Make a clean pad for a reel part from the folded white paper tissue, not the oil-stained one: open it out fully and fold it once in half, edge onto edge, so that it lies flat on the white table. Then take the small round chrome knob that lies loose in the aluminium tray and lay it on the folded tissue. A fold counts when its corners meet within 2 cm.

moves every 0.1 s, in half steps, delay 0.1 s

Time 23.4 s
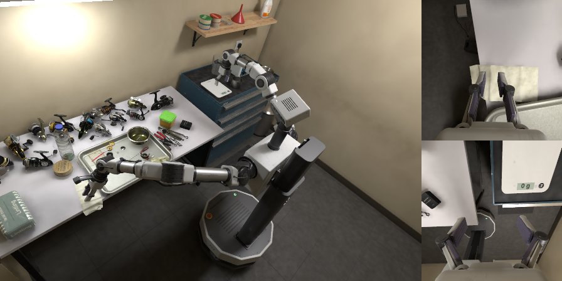C544 R564735637500600500570500572096e620683582 L408783409460587473443500582024e504712408

L500504504
L497520518499500502500
L494532526497502503500
L494538526497502503500
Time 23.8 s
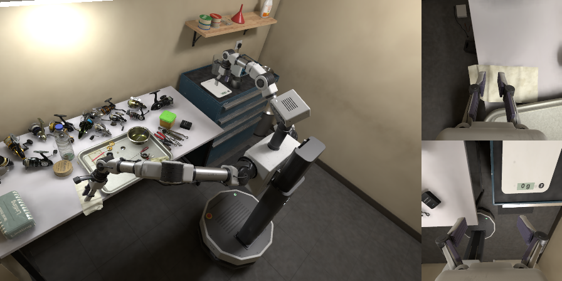C544 R564735637500600500570500572096e620683582 L407785410459587472443500582024e503712410

L496534516
L500528506499500502500
L504518500
hold
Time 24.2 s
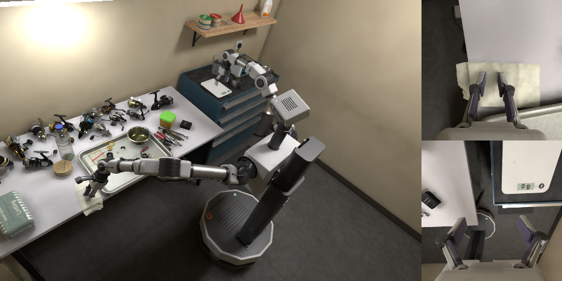C544 R563735637500600500570500572096e620683582 L405792414458586471444501583024e500715415

L505506498500500500497
L503506499500500500496
L503506499501500498490
L503506497501500498505
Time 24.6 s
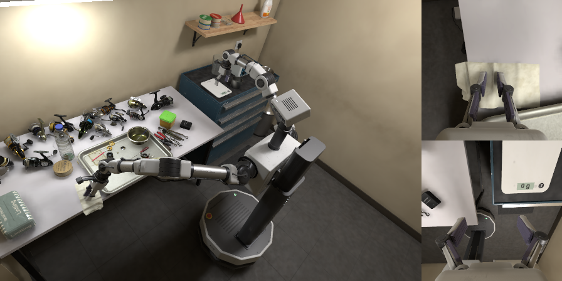C544 R564735637500600500570500572096e620683582 L406792414457585471444500583021e500715415

L505506498501500498509
hold
L505506498
hold
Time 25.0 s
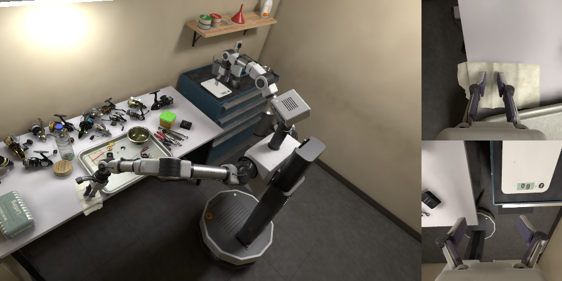C544 R564735637500600500570500572096e620683582 L406792414457586471444500583023e500715415

hold
hold
hold
hold
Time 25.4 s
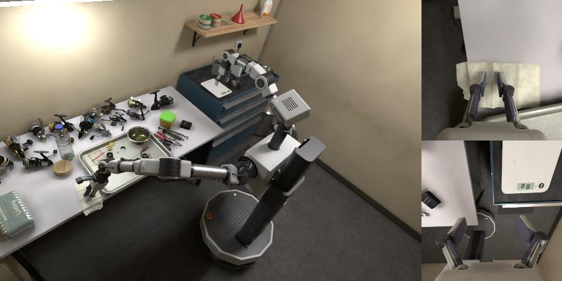C544 R564735637500600500570500572096e620683582 L406792414457586471444500583023e500715415

hold
L503506499500498500500
L495504502497492501500
L484502509497488503500
